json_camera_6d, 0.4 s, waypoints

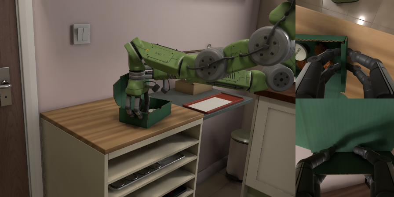R -41 -118 1276, -86 -7 50, -50 23 -83, 36, tips 19 -26 146, 18 26 146, -18 26 147, -18 -26 147. L -38 62 1183, 1 93 38, -50 33 -80, 3, tips 18 8 145, 18 -10 146, -18 -10 146, -18 9 146. Base. Camera 1327, 5 -96 -29
{"right": {"position": [-0.041, -0.118, 1.276], "rotation": [0.051, 0.971, 0.235, -0.501, 0.229, -0.835], "gripper": 0.036, "thumb": [0.019, -0.026, 0.146], "index": [0.018, 0.026, 0.146], "middle": [-0.018, 0.026, 0.147], "ring": [-0.018, -0.026, 0.147]}, "left": {"position": [-0.038, 0.062, 1.183], "rotation": [0.863, 0.185, -0.470, -0.505, 0.330, -0.798], "gripper": 0.003, "thumb": [0.018, 0.008, 0.145], "index": [0.018, -0.010, 0.146], "middle": [-0.018, -0.010, 0.146], "ring": [-0.018, 0.009, 0.146]}, "base": [0.000, 0.000, 0.000]}

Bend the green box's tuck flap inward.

{"right": {"position": [-0.047, -0.107, 1.283], "rotation": [-0.164, 0.921, 0.352, -0.506, 0.228, -0.832], "gripper": 0.038, "thumb": [0.019, -0.026, 0.146], "index": [0.018, 0.027, 0.148], "middle": [-0.018, 0.026, 0.146], "ring": [-0.018, -0.026, 0.146]}, "left": {"position": [-0.038, 0.062, 1.183], "rotation": [0.863, 0.187, -0.469, -0.505, 0.331, -0.797], "gripper": 0.000, "thumb": [0.018, -0.020, 0.127], "index": [0.018, 0.029, 0.117], "middle": [-0.018, 0.030, 0.116], "ring": [-0.018, -0.031, 0.116]}, "base": [0.000, 0.000, 0.000]}
